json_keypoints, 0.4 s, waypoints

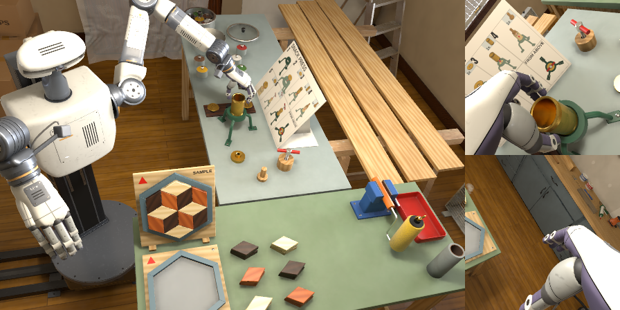R 538 -219 1281, 0 0 -100, 100 0 0, 96, tips 15 -12 123, 21 106 124, 4 106 125, -13 107 122, -28 104 102. L 223 636 986, -1 0 -100, -76 -65 1, 65, tips 15 -7 124, 23 -87 125, 6 -86 126, -10 -40 66, -22 -39 59. Base. Camera 1053 -301 2032, -44 50 -75, 68 73 9
{"right": {"points": [538.3, -219.4, 1400.6, 480.3, -219.3, 1280.6, 596.3, -219.3, 1280.6], "thumb": [14.9, -12.0, 123.1], "index": [21.1, 105.6, 124.2], "middle": [3.9, 106.3, 125.3], "ring": [-12.5, 106.7, 121.6], "little": [-28.1, 104.4, 102.2]}, "left": {"points": [223.7, 636.1, 1106.2, 190.7, 608.2, 986.4, 255.1, 663.3, 985.9], "thumb": [14.5, -6.8, 124.3], "index": [23.3, -86.6, 125.5], "middle": [5.8, -86.4, 125.6], "ring": [-9.6, -40.0, 65.7], "little": [-21.5, -39.1, 59.5]}, "base": [0.0, 0.0, 0.000]}

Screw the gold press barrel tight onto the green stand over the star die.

{"right": {"points": [538.0, -218.8, 1401.1, 480.0, -218.7, 1281.1, 596.0, -218.7, 1281.1]}, "left": {"points": [222.7, 636.0, 1106.3, 205.1, 596.6, 986.5, 239.5, 674.4, 986.1], "thumb": [14.3, -6.1, 124.3], "index": [23.3, -86.8, 125.5], "middle": [5.8, -86.3, 125.6], "ring": [-9.6, -40.0, 65.6], "little": [-21.2, -39.2, 58.6]}}
